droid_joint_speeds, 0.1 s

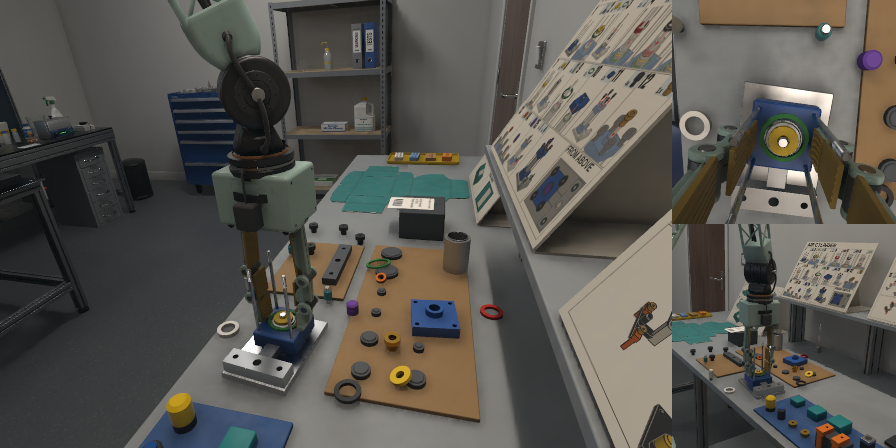R joints -13 36 123 0 21 130, 645 147 867, 0 0 -100, 89 -45 0, 61. Torso joints 98. Camera 707 -368 1248, 6 91 -42, 99 -9 -5

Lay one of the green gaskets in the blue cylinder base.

[-0.01, -0.30, -0.07, 0.00, 0.37, 0.01, 0.65, 0.000]
